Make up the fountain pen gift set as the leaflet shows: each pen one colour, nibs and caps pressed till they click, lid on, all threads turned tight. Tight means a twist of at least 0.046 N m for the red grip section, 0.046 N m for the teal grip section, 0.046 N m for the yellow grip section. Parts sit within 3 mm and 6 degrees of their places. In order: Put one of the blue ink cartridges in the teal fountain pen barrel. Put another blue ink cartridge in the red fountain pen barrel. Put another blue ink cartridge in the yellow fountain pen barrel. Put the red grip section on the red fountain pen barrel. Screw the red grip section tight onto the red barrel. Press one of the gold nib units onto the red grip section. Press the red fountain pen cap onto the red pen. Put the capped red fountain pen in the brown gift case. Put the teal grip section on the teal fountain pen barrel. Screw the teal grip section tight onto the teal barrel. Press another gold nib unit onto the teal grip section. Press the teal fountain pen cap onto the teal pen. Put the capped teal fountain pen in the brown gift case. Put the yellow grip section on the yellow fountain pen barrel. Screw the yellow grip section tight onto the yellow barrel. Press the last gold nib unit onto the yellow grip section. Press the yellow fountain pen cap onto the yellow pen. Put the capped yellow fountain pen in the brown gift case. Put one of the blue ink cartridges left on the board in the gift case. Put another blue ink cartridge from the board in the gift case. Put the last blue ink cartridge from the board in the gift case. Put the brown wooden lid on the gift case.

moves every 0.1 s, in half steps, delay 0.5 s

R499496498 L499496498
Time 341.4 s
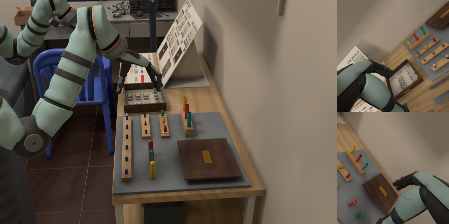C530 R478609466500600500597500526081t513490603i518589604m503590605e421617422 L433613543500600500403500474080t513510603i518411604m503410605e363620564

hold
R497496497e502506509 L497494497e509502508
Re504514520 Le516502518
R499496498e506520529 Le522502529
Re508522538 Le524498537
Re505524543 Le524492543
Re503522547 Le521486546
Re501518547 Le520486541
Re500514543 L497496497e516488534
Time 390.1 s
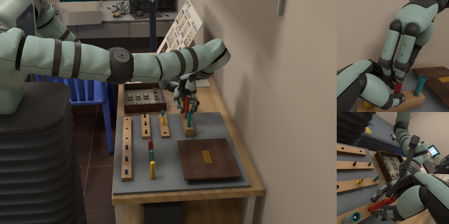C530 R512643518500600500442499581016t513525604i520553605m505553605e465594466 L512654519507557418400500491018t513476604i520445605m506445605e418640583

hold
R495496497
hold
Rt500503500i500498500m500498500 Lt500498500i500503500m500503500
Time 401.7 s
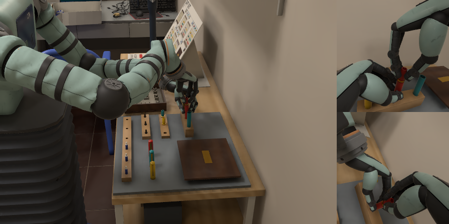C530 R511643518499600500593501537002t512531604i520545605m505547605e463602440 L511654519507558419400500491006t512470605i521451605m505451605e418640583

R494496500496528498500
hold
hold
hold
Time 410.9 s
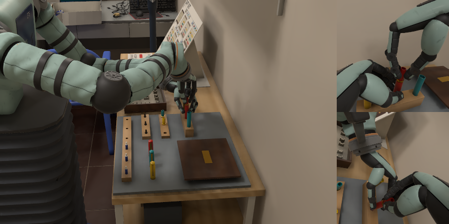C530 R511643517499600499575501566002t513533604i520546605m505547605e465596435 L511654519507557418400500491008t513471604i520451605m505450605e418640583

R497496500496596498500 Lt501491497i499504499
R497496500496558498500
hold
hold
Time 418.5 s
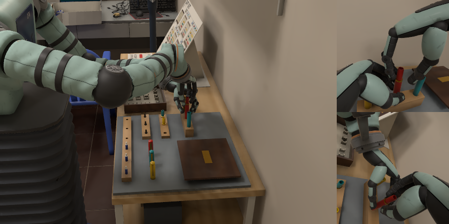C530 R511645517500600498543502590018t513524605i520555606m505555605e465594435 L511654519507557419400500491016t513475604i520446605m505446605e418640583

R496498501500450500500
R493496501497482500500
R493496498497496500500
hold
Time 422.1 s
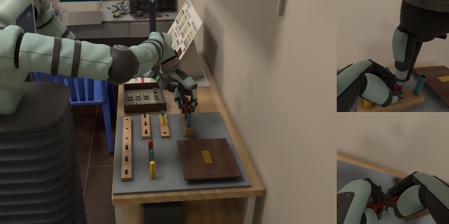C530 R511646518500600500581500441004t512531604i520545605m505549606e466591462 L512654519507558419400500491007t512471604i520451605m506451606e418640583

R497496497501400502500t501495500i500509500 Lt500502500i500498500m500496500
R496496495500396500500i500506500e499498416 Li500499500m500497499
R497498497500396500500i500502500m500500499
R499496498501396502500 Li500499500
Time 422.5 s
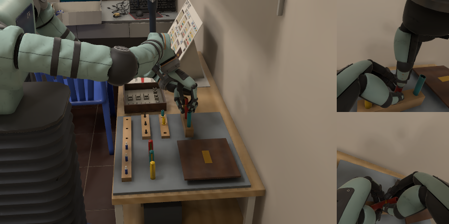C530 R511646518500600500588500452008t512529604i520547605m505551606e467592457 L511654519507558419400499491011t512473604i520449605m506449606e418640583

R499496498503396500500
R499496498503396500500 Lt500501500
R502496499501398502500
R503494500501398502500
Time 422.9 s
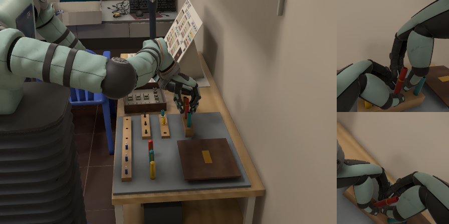C530 R511647517499600498597501525019t513524604i520555605m505556606e466592439 L511654519507558419400499491017t512475604i520446605m506445606e418640583

R498494501503396503500
R498496501503398503500
R497496503501408502500
R497496503500418500500
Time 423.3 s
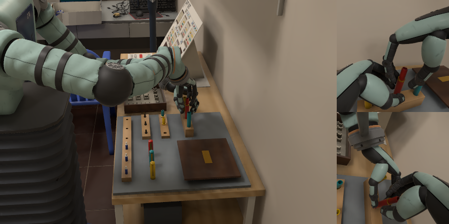C530 R511647517500600498550502587019t513524604i520555605m505555605e466592434 L511654519507558419400499491018t512476604i520445605m506445605e418640583

R496496501500438500500
R493496501500470500500
hold
hold
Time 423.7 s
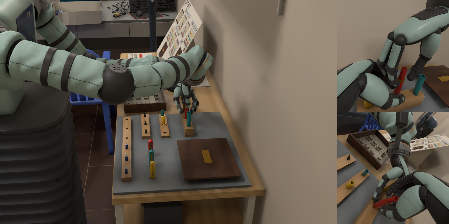C530 R512647517500600499475501597019t513524604i520555605m505555605e466595450 L512654519507558419400499491018t512476604i520445605m506445605e418640583

hold
hold
hold
hold
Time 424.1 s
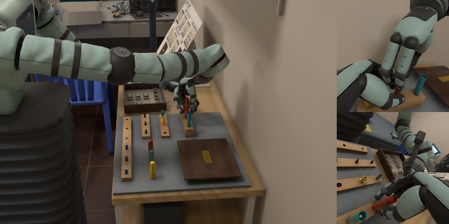C530 R512647518500600501442500581019t513524604i520555605m505555605e466592463 L511654519507558419400499491018t512476604i520445605m506445605e418640583

hold
R495496497
hold
hold
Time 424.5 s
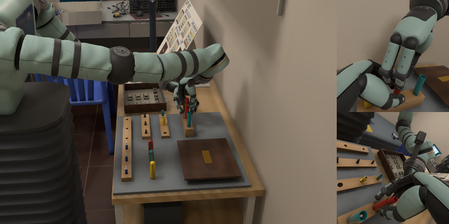C530 R512647517500600500442500582019t513524604i520555605m505555605e466592463 L511654519507558419400499491018t512476604i520445605m506445605e418640583

R497496497500502500500t500502500i500498500m500498500 L497496497499500498500t501497500i500502500m499503500
R497496497500504500500t500504500i500496500m500496500 Lt501495500i500505500m499505500
R496496498500508500500
R497496500500516500500t500504500i500496500m500496500 L497498500t500496500i500505500m500505500
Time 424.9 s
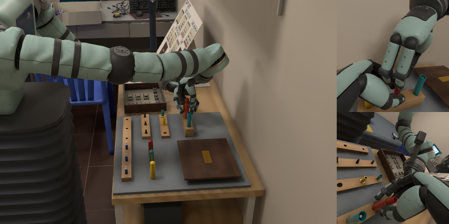C530 R512646517500600500442500582019t513524604i520555605m505555605e466592463 L511654519507558419400499491018t512476604i520445605m506445605e418640583

R497498500500546500500t500504500i500496500m500496500 Lt500496500i500505500m500505500
R494498500500580500500i500496500m500496500 Lt499500500i499501500m500501500
R495496497503598500500t500502500i499500500m500496500e500500392 Lt500494498i499503499m500502498
R496496495502602499500t500499500m500496500 Lt501488496i498505498m500505497
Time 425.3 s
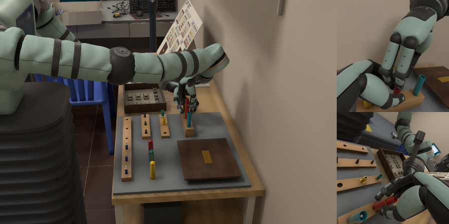C530 R512646517500600500444500583014t513526604i520553605m505552605e466593461 L511654519507557418400500491013t513473604i520448605m505448605e418640583

R496498498502600499500m500496500 Lt502484494i499507497m500508496
R494496502504598499500t501505498i499496499m500499499
R494496502503598500500t502512496i499493498m500497497 Lt502485495i499508497m499508497
R497496503502602499500t502517494i499491497m500495496
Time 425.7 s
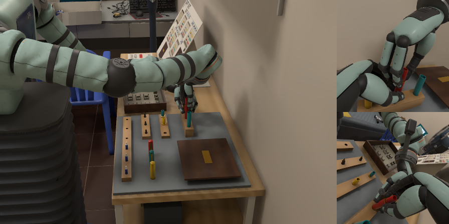C530 R512647517500600498486502599008t512529604i521549605m505548605e466594442 L511654519507557418400500491009t513472605i520451606m505450606e418640583

R500496503502604499500i499491497m500494497
R498494501500604497500 Lt504485495
R498496501499604498500t505512496i498490497m500498500
R498496501499604498500t506512496i497489496
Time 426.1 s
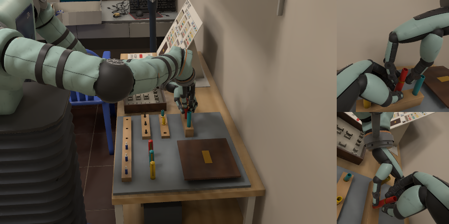C530 R511647517499600499558501581007t512529604i520550605m505546605e467587434 L511654519507557418400500491006t512470604i520452605m506451605e418640583

R498494501497604497500m499498499
R498496501497602497500
R498496501497568497500t509511496
hold
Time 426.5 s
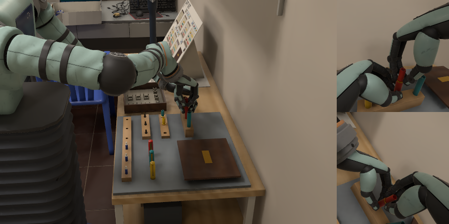C530 R511647517499600501599501516000t509533603i521550605m505542602e468588444 L511654519507557418400500491006t512470604i521451605m505450605e418640584

Lt504491497i498507497m500507496
R497496497500502500500 Li498508497
Lt504489496i498509497m500508496
Rt510512496i498489496 Lt504487495m500509496
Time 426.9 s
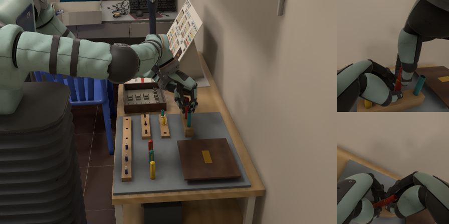C530 R511647518500600501583501445000t508534603i520549605m504542603e467588462 L511654519507557418400500491006t512469604i521451605m505450606e418640583

Rt509510497i498490496m500498499 Lt503488496i498508497m500507497
R499498498500496500500t504504499i499496499m500499500 L497496497t501495499i499503499m500503499
R500498500500490500500t499500500i499500500m500501500 L497496497t500501500i500499500m499500500
R500498500500492500500t500499500i500501500 L497496497t500502500m499499500
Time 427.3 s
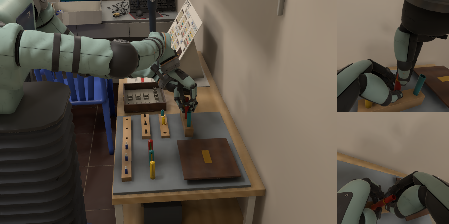C530 R511646518500600500580500440000t509534603i520549605m504542603e467588462 L511654519507557418400500491006t512469604i521451605m505450605e418640584

R499496498500494500500t500498500i500502500m500502500 Lt500502500i500498500m500499500
R496496498500464500500t501498500i500502500m500503500 Lt500503500i500498499m500498499
R496498498500422500500t501496500i500505500m500506501e508502430 Lt501503500i500497499m500497499
R497498497500402500500t503494500m500508501 Li500497500
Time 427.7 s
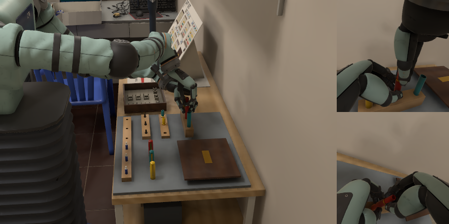C530 R511646518500600500581500442000t509533603i520549606m504542603e467588462 L511654519507557418400500491007t512469604i521450606m506450605e418640584

R498498494501398502500t503494501m501508502 Lt501502500
R496498495501396502500t503496501m501506501
R497496497501396502500t502498501m501504501
R497496497501396502500e495492454 Lt500501501
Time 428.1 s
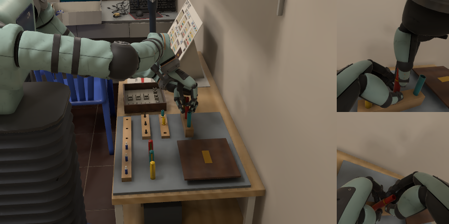C530 R511646518500600500592500462005t508530603i520552606m504545603e468588454 L511654519507557418400500491012t512472604i521448605m505448605e418640584

R499498498501396502500t501499500 Li499500500
R500496497503400500500
R500496497503402500500 Lt500501500
R500496500501400502500
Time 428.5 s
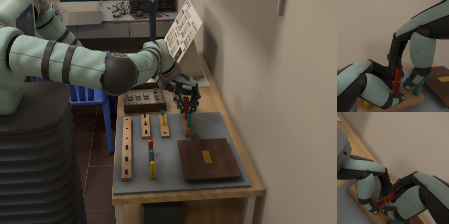C530 R511647518499600499592501539018t511525604i520555606m505553605e467589437 L511654519507557418400500491016t512474604i521445605m505445605e418640584

R498496501501398502500
R498496501501404502500
R498496501501414502500
R497496500500428500500
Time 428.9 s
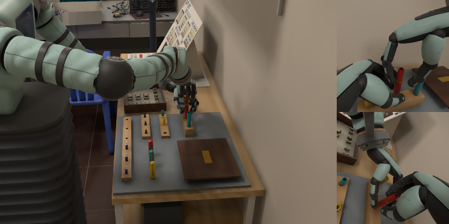C530 R511646517500600498539501592019t512524604i520556606m505555605e466590435 L511654519507557418400500491017t512475605i520445605m505445605e418640584

R494496500499458498500
hold
hold
hold
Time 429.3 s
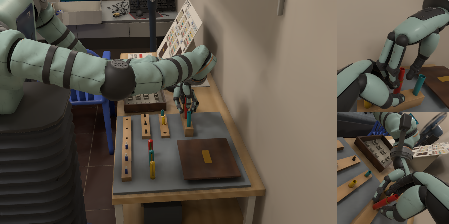C530 R512646517500600500466500594019t512523604i520556606m505555605e467593454 L511654519507557418400500491018t512476605i520445605m505445605e418640584

hold
Ri500498499 Lt500499500i500501500
R496498501500502500500t501504500i500493499m500496500 L498498501t500494500i500505500m500504501
R496498501500504500500i500494500
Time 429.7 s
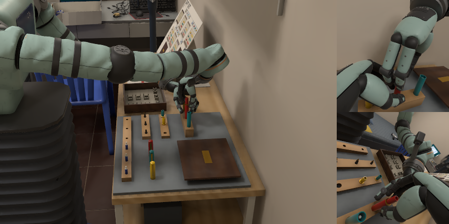C530 R512646518500600500442500582019t512523604i520556606m505555605e466592463 L511654519507557418400500491018t512476605i520445605m505445605e418640584

R494496500500506500500t500504500m500495500 Lt500495500i500506500m500504500
R496496498500514500500t500504500i500496500m500495500 Lt500495500i500506500m500506500
R499498496500548500500i500494500m500495500 Lt501500500i500501500m500506500
R497498497500582500500t500504500m500495500e504510388 Lm500503499
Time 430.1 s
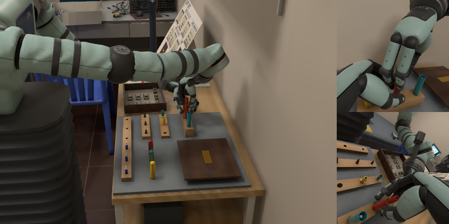C530 R512646517500600500443500582019t512523604i520554605m505555605e466592463 L511654519507557418400500491018t512476605i520446605m505445605e418640584

R496496495500596500500t500501499i499498499m500499499 Lt501492498i499506498
R496498495502600499500t501508497i498497498m499497498 Lt501486495i499509497m500504496
R496498498502600499500t503514495i498495497m499494497 Lt502481493i498511496m499507496
R494496502503596500500t503516494i498493497m499493496 Lm499508496
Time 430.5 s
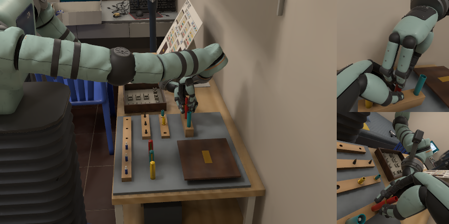C530 R512647518500600499453500588009t513528604i520549606m506549605e466594454 L511654519507557418400500491008t512471605i520450606m505450606e418640584

R494496502503594500500t504515495
R496496501502596499500m500492496 Lt503484494
R498496501500600497500t506513496
R500496500500602497500i498493497
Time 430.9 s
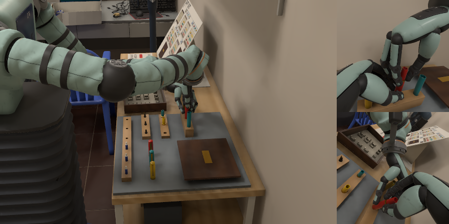C530 R512647517500600498524502597006t511529604i520547605m505548605e467588436 L511654519507557418400500491006t512470605i521451606m506450605e418640584

R500496500500604497500
R501496502499604498500e503498584 L499498498
R498496501498604501500 L499498498t506486495i498511496
R497496500497604500500t508514495
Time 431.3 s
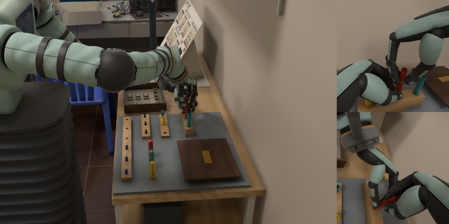C530 R511647518499600500583501556004t509531603i520546605m505549605e468584438 L511654519507557418400500491005t511469604i520451606m505451605e418640584

R499496498497576500500i499496499m499490496
R496496498497534500500
R496496498t503510496i500501500
R497496497t500506498i500501500m500490495
